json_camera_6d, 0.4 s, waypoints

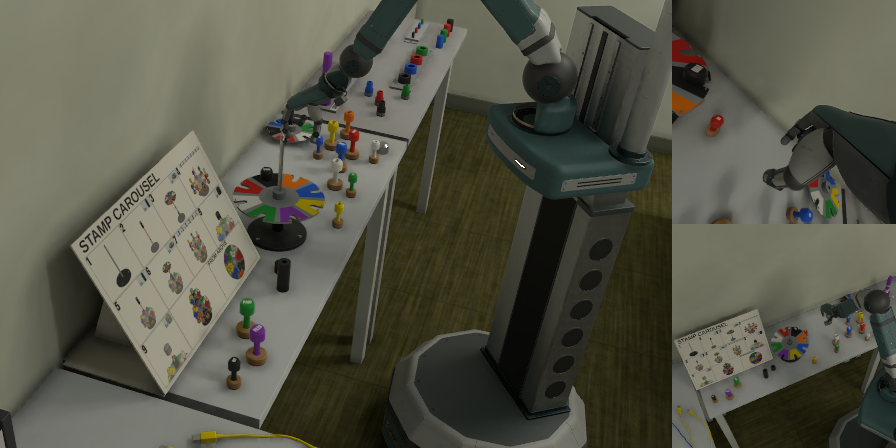R -85 -213 1997, -9 83 55, -96 -21 17, 29, tips 15 16 124, 15 77 125, 6 44 74. Base. Camera 1071, 9 -83 -55
{"arm": {"position": [-0.085, -0.213, 1.997], "rotation": [-0.261, 0.514, -0.817, -0.961, -0.214, 0.173], "gripper": 0.029, "thumb": [0.015, 0.016, 0.124], "index": [0.015, 0.077, 0.125], "middle": [0.006, 0.044, 0.074]}, "base": [0.000, 0.000, 0.000]}

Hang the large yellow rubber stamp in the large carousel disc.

{"arm": {"position": [-0.019, -0.285, 2.134], "rotation": [-0.539, 0.428, -0.726, -0.838, -0.364, 0.408], "gripper": 0.029, "thumb": [0.015, 0.016, 0.124], "index": [0.015, 0.078, 0.125], "middle": [0.006, 0.044, 0.074]}, "base": [0.000, 0.000, 0.000]}
